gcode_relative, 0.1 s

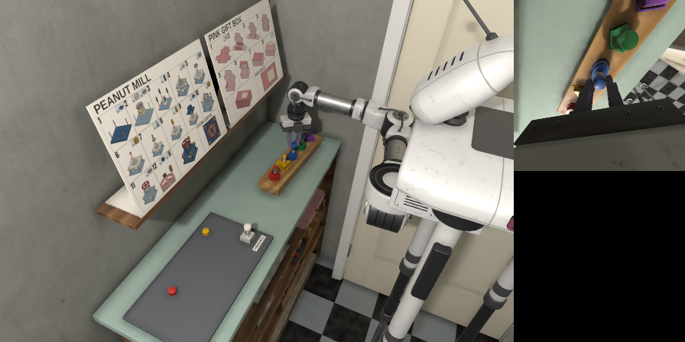R 653 -382 116, 1 0 -100, -76 -65 0, 23. Base. Camera 233 817 1015, 34 -69 -64, -90 -44 1

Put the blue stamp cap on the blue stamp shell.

G91 G1 X0.1 Y-0.1 Z-1.2 A0.0 B0.0 C0.0 S0.0
